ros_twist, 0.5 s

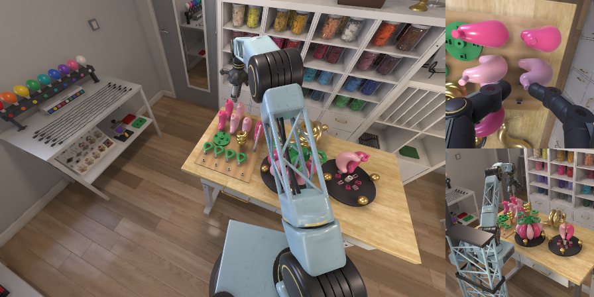R 868 333 237, 2 -1 -100, 99 -13 2, 23, tips 0 -24 176, 30 122 159, 0 22 178, -30 124 157. Base. Camera 13 221 848, 59 14 -79, 22 -97 0

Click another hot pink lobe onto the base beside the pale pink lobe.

twist: {linear: {x: 0.045, y: 0.101, z: -0.036}, angular: {x: -0.01, y: 0.00, z: -0.07}}
gripper: {position: 0.023}
thumb: {thumb_x: 0.000, thumb_y: 0.000, thumb_z: 0.000}
index: {index_x: 0.000, index_y: 0.000, index_z: 0.000}
middle: {middle_x: 0.000, middle_y: 0.000, middle_z: 0.000}
ring: {ring_x: 0.000, ring_y: 0.000, ring_z: 0.000}
cmd_vel: {linear: {x: 0.000, y: 0.000}, angular: {z: 0.000}}
